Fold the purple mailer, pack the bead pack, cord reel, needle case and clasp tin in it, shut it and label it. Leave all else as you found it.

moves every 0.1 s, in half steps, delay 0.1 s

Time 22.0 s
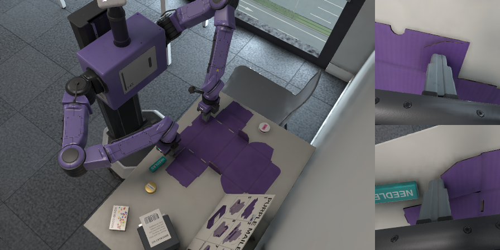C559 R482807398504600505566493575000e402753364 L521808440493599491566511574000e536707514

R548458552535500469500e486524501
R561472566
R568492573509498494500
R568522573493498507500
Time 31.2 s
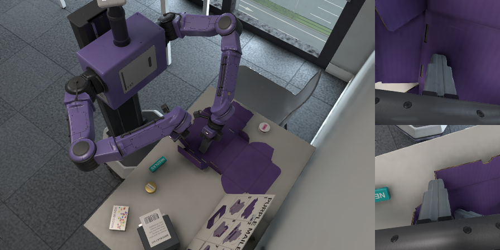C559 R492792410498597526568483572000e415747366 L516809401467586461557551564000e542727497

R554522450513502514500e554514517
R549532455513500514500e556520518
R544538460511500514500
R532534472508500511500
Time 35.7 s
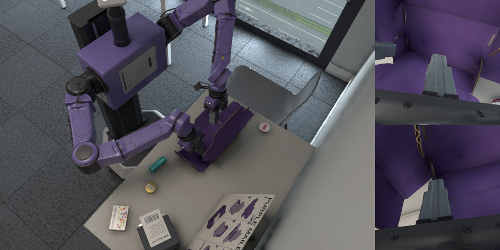C559 R515796391544589486560483578000e415753366 L528784425499593462568528568000e532702522

L526540575503492463500e458468526
R505520493501500504500 L514548532
L510544508503498493500
L517534491507500503500
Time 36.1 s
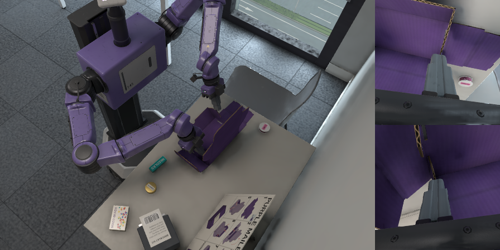C559 R515796391544589485560483578000e415753366 L533788440525590464569510572000e523694530

L527526479510500510500
L537526469520500519500
L543530466525500528500
L541536466531500535500
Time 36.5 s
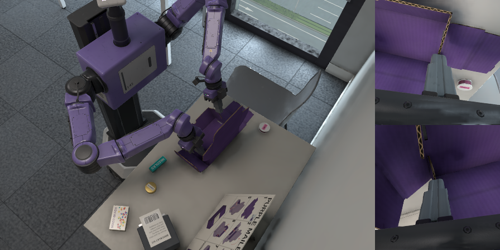C559 R515796391544589485560484579000e415753366 L536791438522592468568509572000e527696527

L537540469531500537500
L530540474528500532500
L522538478523502524500
L514534485515502518500
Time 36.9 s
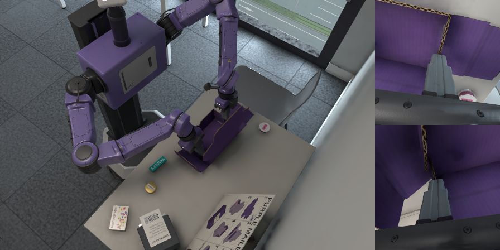C559 R515796391544589485560484579000e415753366 L542795433505599484566509574000e535705518

R501512492 L506530491511500514500
R492474487506502511500 L503522495508500509500
R474430480512502520500e496458501
R451396466524502530500e486440501
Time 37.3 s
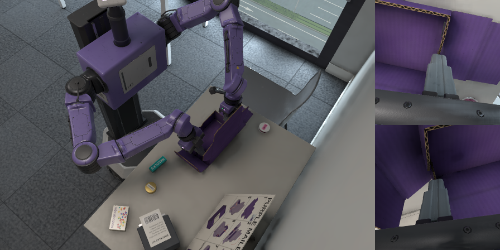C559 R515795391542589486560484578000e415752365 L543797432497599490566509575000e537709513

R425396455535500538500e471440499
R407436435547498536500e448470493
R401484422556496529500e427504489
R415546424554494509500e414546487
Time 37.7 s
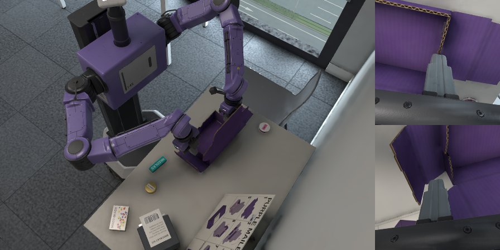C559 R504780385526597500564483575000e410744365 L543797432496600491566509575000e537709512

R438590436550496493500e411570490
R462600456538498485500e424572497
R478586469526500485500
R491554483
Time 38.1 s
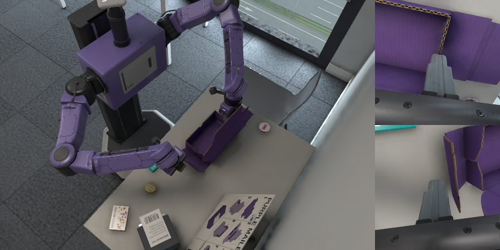C559 R492790374525593527562463570000e397753363 L543797432497600491566509575000e537709513

R498530490505500495500
hold
hold
hold
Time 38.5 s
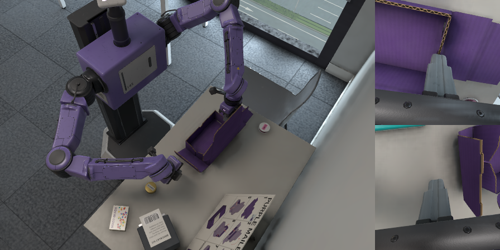C559 R491796372529590533560456567000e393756364 L543797432497600491566509575000e537709512

hold
hold
hold
R506506497
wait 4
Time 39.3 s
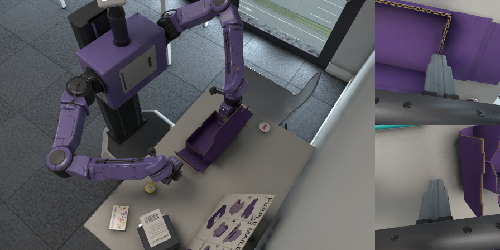C559 R491797372529590533560457567000e393757364 L543797432497600491566509575000e537709512

R516492509511498492538
R531482527525496479500
R562484564548496459500
R585492590560498449500e505562507
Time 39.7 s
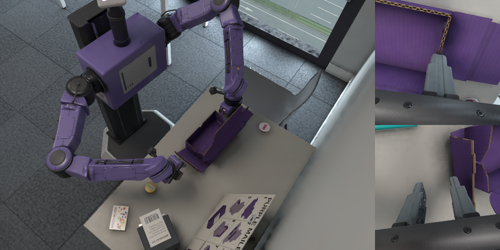C559 R493795375534585539556448565038e393757364 L543797432496600491566509575000e537709512

R588502592544500462500
R575506578514502489500
R557506559481502518500
R545506545458500538500
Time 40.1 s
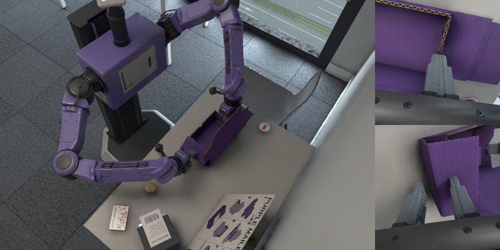C559 R506794389547569555545427552038e396764364 L543797432497600491566509575000e537709512

R537506536446500548500e607430505
R532510529440500551500e619426517 Le504508497
R524516522437502548500e610428525
R519524513434502538500e601436531
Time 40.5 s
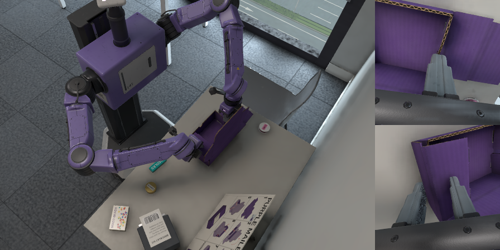C559 R511795395528590533559457568038e411755365 L543797431497600491566509575000e537709512

R516530501427506523500e576446529
R517534491424508506500
R521540482428508482500
R526544477439506464500e498504498
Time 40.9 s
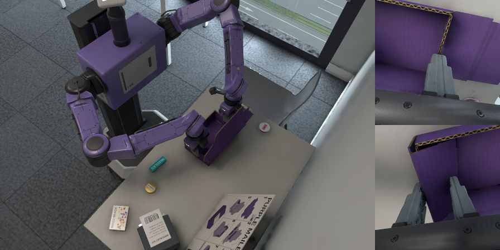C559 R513799396517598494565493576038e425746369 L543797431496600491566509575000e537709512

R532544472447502453500e484524491 L504514499
R535534469455500451500e484530491 L504506499
R528520477469500463500 L504504499
hold
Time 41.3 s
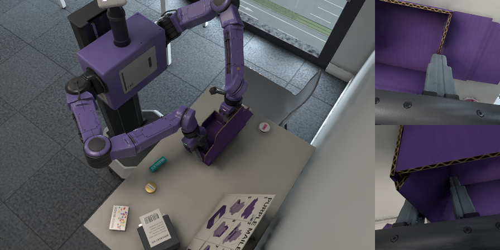C559 R518805392539586466565500576038e425747369 L543797431496600491566509575000e537709512

hold
R504502497497500496500
hold
hold
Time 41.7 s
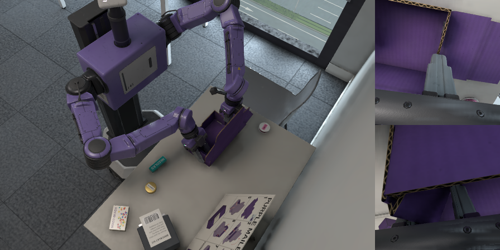C559 R519805391545581462565499576038e424748369 L543797431496600492566509575000e537709512

hold
R495502493500500500490
R490502488500500500490
R487502484500500500463
R489500486
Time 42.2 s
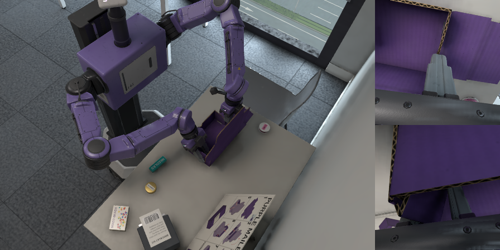C559 R518805391545581462565499576030e423748368 L544797431496600492566509575000e537709512

hold
R499502494
R501508496496500499500
R501514496495500495500
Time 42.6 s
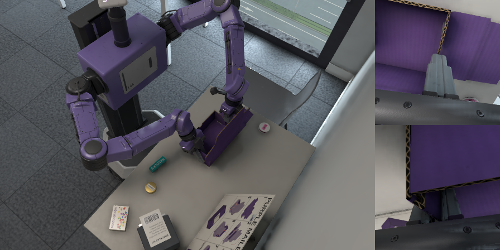C559 R517805389545581462565499576014e421748367 L544797431496600492566509575000e537709512

R503520495493500495500
R503526495495500495500
R503530495
R501532496498502500500
